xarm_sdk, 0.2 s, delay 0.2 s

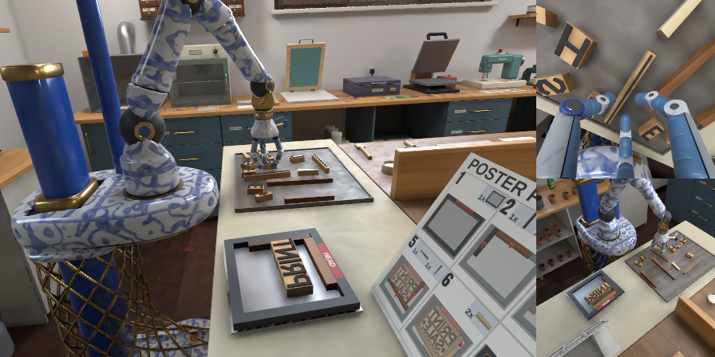R 388 175 67, 0 -1 -100, 8 -100 1, 32, tips 0 -24 146, 21 12 147, -21 12 147. Base. Camera 298 -879 452, 8 92 -39, 99 -11 -4
arm.set_servo_cartesian([387.7, 175.2, 67.3, 179.6, -0.2, 4.7])
arm.set_gripper_position(194)
arm.move_thumb(0.0, -24.3, 146.4)
arm.move_index(20.9, 11.7, 146.8)
arm.move_middle(-21.1, 12.3, 146.8)
base.move(0.0, 0.0, 0.0)

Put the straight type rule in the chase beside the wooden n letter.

arm.set_servo_cartesian([389.2, 170.9, 55.7, 179.7, -0.1, 4.6])
arm.set_gripper_position(191)
arm.move_index(21.3, 11.7, 147.1)
arm.move_middle(-21.0, 12.2, 146.8)
base.move(0.1, 0.0, 0.0)
